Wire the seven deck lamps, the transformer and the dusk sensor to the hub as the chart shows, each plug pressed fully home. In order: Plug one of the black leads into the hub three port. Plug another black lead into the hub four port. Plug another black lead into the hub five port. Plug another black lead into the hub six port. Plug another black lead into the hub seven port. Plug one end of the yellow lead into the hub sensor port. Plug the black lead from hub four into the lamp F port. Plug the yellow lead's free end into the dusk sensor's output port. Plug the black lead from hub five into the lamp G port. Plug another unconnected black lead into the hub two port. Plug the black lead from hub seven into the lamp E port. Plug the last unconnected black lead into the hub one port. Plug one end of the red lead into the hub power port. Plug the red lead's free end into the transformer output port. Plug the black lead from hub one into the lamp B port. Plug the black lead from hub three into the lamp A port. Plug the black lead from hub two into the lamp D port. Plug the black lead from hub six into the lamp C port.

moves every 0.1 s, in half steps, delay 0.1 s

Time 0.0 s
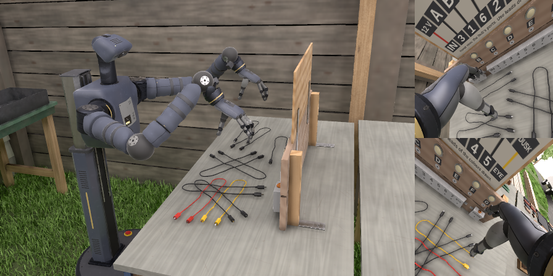C522 R520633580500600500597500475096t515488623i521606624m504606625r487607622l472604602e438633557 L548633689500600500403500525096t515512623i521394624m504394625r487393622l472396602e487630750

hold
R500496500 L500496500
R500486500e500486500 L500486500e500486500
R500472500e500472500 L500474500e500472500
R497460501e498462499 L497462501e500462500
R497452501e500456500 L497452501e500456500
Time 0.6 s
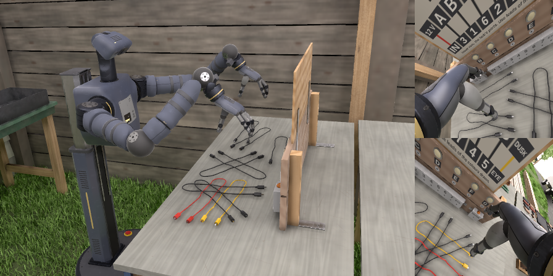C522 R520629580500600500597500475096t515488623i521606624m504606625r487607622l472604602e439629558 L549629689500600500403500525096t515512623i521394624m504394625r487393622l472396602e487627750

R500448500e503452502 L500446500e499450497
R500454500e502454501 L500452500e501454498
R500458500e500458500 L500458500e500460500
R500460500e500462500 L500460500e498460499
R500458500e500460500 L500460500e500460500
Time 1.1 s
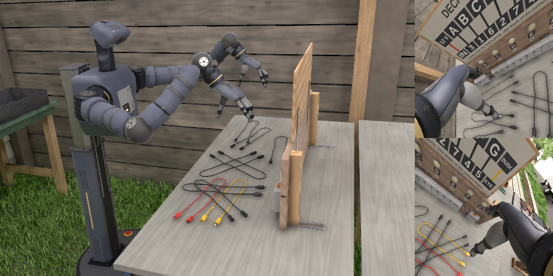C522 R520616580500600500597500475096t515488623i521606624m504606625r487607622l472604602e439617558 L548616689500600500403500525096t515512623i521394624m504394625r487393622l472396602e487615750

R500466500e498466499 L500466500e500466500
R498466499e500466500 L500466500e500466500
R500464500e500462500 L498462499e500462500
R500460500e500460500 L498458499e500460500
R500462500e500462500 L499462502e500462500
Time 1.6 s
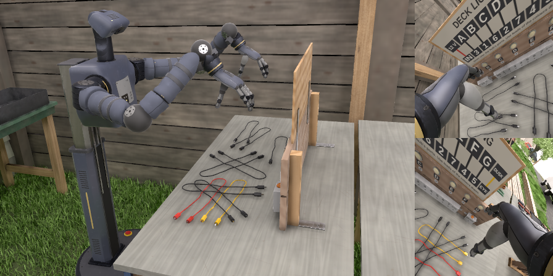C522 R520606580500600500597500475096t515488623i521606624m504606625r487607622l472604602e439607558 L548606689500600500403500525096t515512623i521394624m504394625r487393622l472396602e488605750

R499460502e500460500 L500460500e500462500
R499462502e500462500 L500464500e500462500
R498466499e498466499 L500468500e499464502
R500476500e497472498 L500476500e498472503
R500488500 Le499486502
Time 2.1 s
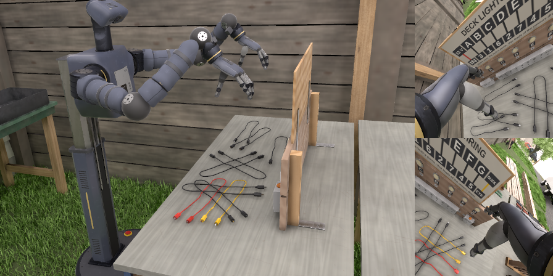C522 R520597580500600500597500475096t515488623i521606624m504606625r487607622l472604602e439597558 L548597689500600500403500525096t515512623i521394624m504394625r487393622l472396602e487594750

hold
L500500500
hold
hold
hold
Ri499500500m500496500
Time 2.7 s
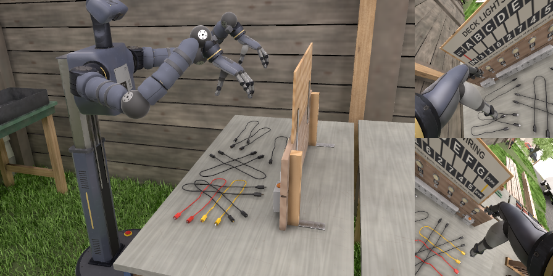C522 R520596580500600500597500475096t515488623i521606624m504606625r487607622l472604602e438595558 L549596689500600500403500525096t515512623i521394624m504394625r487393622l472396602e487593750

Ri497500500m500476497r500484501l500495502
Ri496500500m501449480r500456492l502471507
Ri495500500m502444456r502437465l506442492
Rm502464456r503451448l507440464
Rm501486472r503476456l505465455
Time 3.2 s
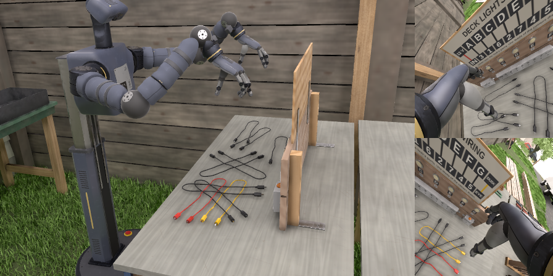C522 R520595580500600500597500475078t515488623i517605624m505557606r488563613l473575609e438595558 L548595689500600500403500525096t515512623i521394624m504394625r487393622l472396602e487593750

Rr501496478l501492466
Rm500499495l500501488
Rr500501496l501500495
Rl501500497
Rr500500498l500500498
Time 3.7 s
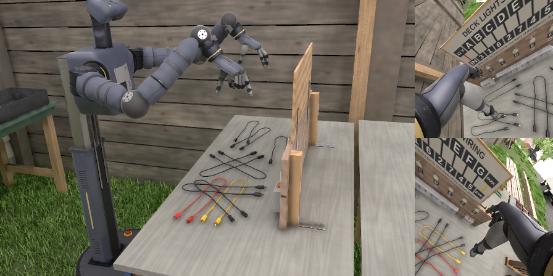C522 R520595580500600500597500475072t515488623i515605624m506544576r490540569l479539563e438595558 L548595689500600500403500525096t515512623i521394624m504394625r487393622l472396602e487593750

Rr500500499l500500498
Rl500500499
B500500504
B500500512
B500500521
L501500505 B500500529
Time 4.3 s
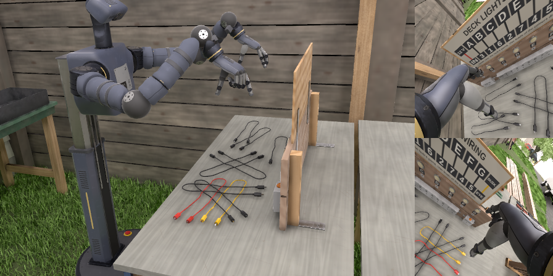C522 R521595581500600500597500476072t515488623i515605624m506544575r490540566l479539560e440595558 L548595690500600500403500524096t515512623i521394624m504394625r487393622l472396602e486593752

R501500505 L500500507 B500500537
B500500545
B500500551
B500500557
R499498502 B500500563
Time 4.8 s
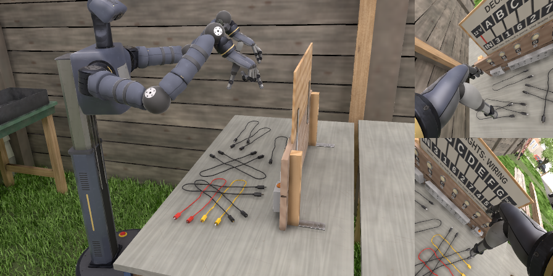C522 R534596605500600500600500491072t515488623i515605624m506544575r490540566l479539560e457595569 L544595717500600500400500509096t515512623i521394624m504394625r487393622l472396602e474593767

L498500503 B500500569
R500498504 B500500573
B500500576
B500500579
B500500581
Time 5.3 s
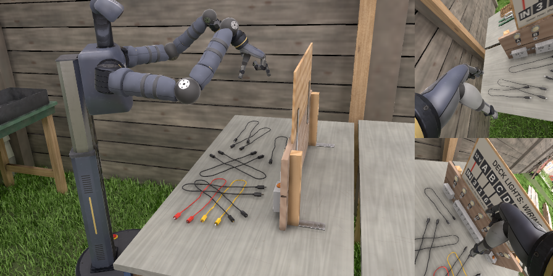C522 R546596643500600500599500514072t515488623i515605624m506544575r490540566l479539560e482595594 L529596755500600500401500485096t515512623i521394624m504394625r487393622l472396602e446593789

L498498499 B500500583
B500500583
B500500582
B500500580
B500500578
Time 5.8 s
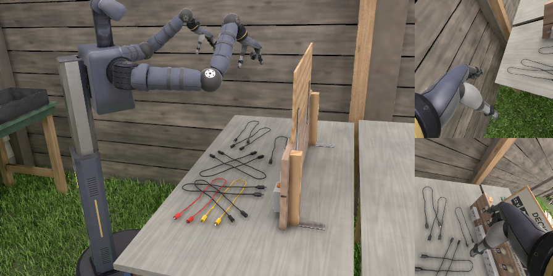C522 R547596702500600500588500547072t515488623i515605624m506544575r490540566l479539560e502595630 L494596801500600500412500453096t515512623i521394624m504394625r487393622l472396602e408593805

B500500575
B500500570
B500500565
B500500560
B500500554
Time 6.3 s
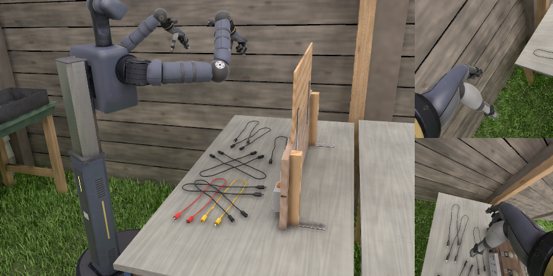C522 R533595747500600500572500569072t515488623i515605624m506544575r490540566l479539560e509595665 L455595828500600500428500431096t515512623i521394624m504394625r487393622l472396602e371593808

R502500497 B500500546
B500500539
R502500497 L504498498 B500500532
B500500524
R502500497 B500500515
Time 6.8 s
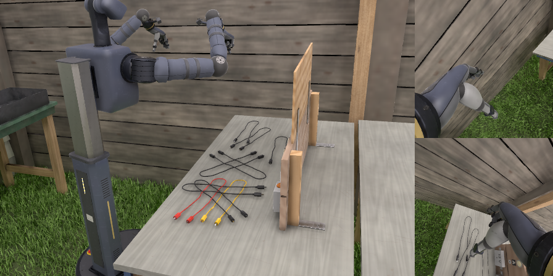C522 R519595772500600500560500580072t515488623i515605624m506544575r490540566l479539560e509595687 L428595839500600500441500420096t515512623i521394624m504394625r487393622l472396602e349593805

L504500498
R502500497 B503500496
B509500482
B516500467
R509504501 L508504502 B522499453
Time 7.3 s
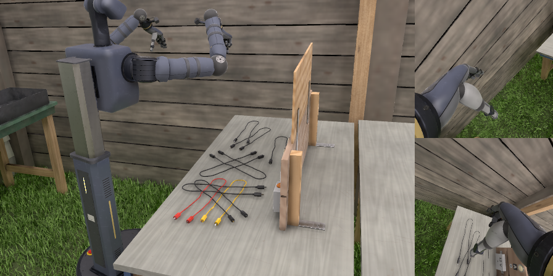C522 R519595773500600500559500581072t515488623i515605624m506544575r490540566l479539560e510595689 L428595840501600500441500419096t515512623i521394624m504394625r487393622l472396602e349593806

L511504502 B527499442
B532498435
R502500497 L505498496 B535498430
B535498427
R501500498 B534498429
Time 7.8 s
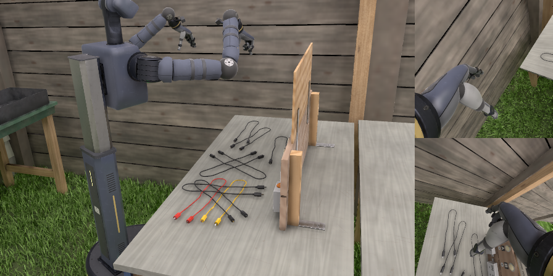C522 R548595752500600500575500566072t515488623i515605624m506544575r490540566l479539560e520595671 L474595837500600500425500434096t515512623i521394624m504394625r487393622l472396602e389593820

B533498433
B530498441
B524499451
L495498501 B518499464
R492496502 B511499477
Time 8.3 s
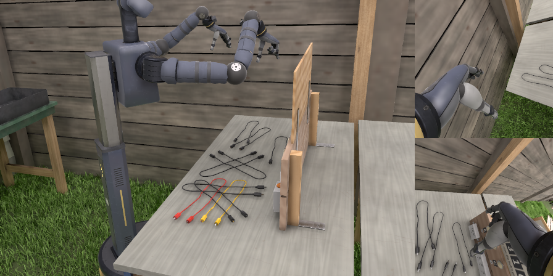C522 R573596721500600500589500546072t515488623i515605624m506544575r490540566l479539560e526595650 L521596821500600500411500454096t515512623i521394624m504394625r487393622l472396602e434592826

hold
R492496505 L491498504
hold
hold
hold
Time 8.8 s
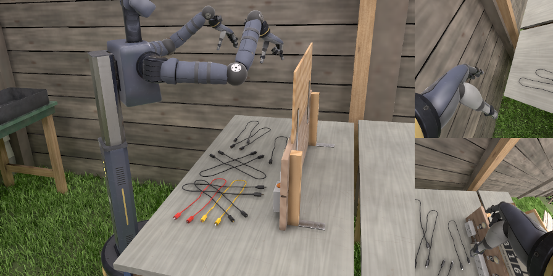C522 R575595716500600500590500543072t515488623i515605624m506544575r490540566l479539560e527595647 L527595819500600500410500457096t515512623i521394624m504394625r487393622l472396602e441593826

L504500498
hold
hold
hold
hold
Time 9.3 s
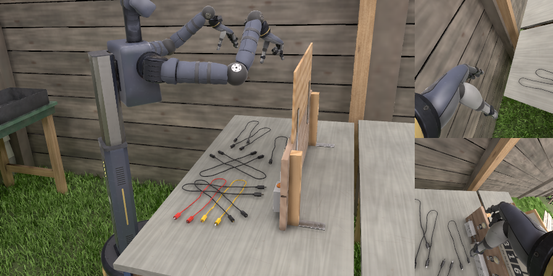C522 R575596716500600500590500543072t515488623i515605624m506544575r490540566l479539560e527595647 L527595818500600500410500457096t515512623i521394624m504394625r487393622l472396602e441593826

hold
hold
hold
hold
hold
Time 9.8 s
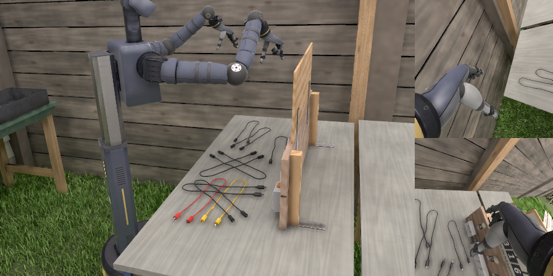C522 R575596716500600500590500543072t515488623i515605624m506544575r490540566l479539560e527595647 L527595818500600500410500457096t515512623i521394624m504394625r487393622l472396602e441593826

hold
hold
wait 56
R485500498502504501500t500506502i500488502 L484504500497500501500
R469504493503510502500t500512501i500483498 L463512499495498501500
R452522483505518503500i500484497 L436526499492496502500
